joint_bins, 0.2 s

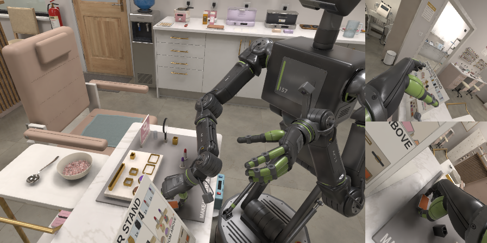R joints 54 4 -72 63 11 -87 82, 583 -48 26, -1 -13 -99, 90 -44 5, 23, tips 15 20 124, 16 73 125, 6 43 70, -10 40 63, -21 39 56. L joints 24 14 -17 140 -10 -81 95, 506 153 379, 79 -54 -29, -60 -78 -17, 96, tips 15 12 123, 21 -106 124, 4 -106 125, -13 -107 122, -28 -104 102. Torso joints 451. Base. Camera 860 415 738, -47 -69 -56, -84 55 2

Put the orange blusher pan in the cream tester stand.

128 128 128 128 128 128 128 23 127 122 130 127 134 130 128 128 127 128 128 127 128 128 127 128 128 128 128 128 128 128 255 128 128 128 128 128 128 128 128 128 128 128 128 128 128 128 128 128 128 128
